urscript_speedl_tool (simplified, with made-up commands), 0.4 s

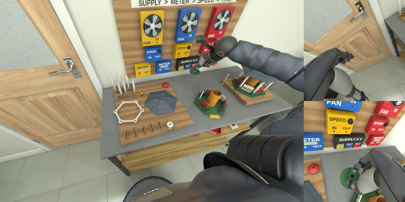R 253 369 560, -29 95 13, 40 0 92, 7, tips 15 31 124, 16 59 125, 6 45 63, -10 43 56, -22 42 51. L -462 286 120, 0 100 0, 41 0 -91, 96, tips 15 12 123, 21 -106 124, 4 -106 125, -13 -107 122, -28 -104 102. Base. Camera 599, 0 76 65, 100 0 0

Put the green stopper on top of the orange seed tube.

right: speedl(in_tool([-0.171, -0.007, -0.169, 0.08, 0.01, -0.25]), a=5)
right: rq_move(255)
right: set_thumb([0.000, 0.000, 0.000])
right: set_index([0.000, 0.000, 0.000])
right: set_middle([0.000, 0.000, 0.000])
right: set_ring([0.000, 0.000, 0.000])
right: set_little([0.000, 0.000, 0.000])
left: speedl(in_tool([0.000, 0.000, 0.000, 0.00, 0.00, 0.00]), a=5)
left: rq_move(0)
left: set_thumb([0.000, 0.000, 0.000])
left: set_index([0.000, 0.000, 0.000])
left: set_middle([0.000, 0.000, 0.000])
left: set_ring([0.000, 0.000, 0.000])
left: set_little([0.000, 0.000, 0.000])
set_base([0.000, 0.000, 0.000])
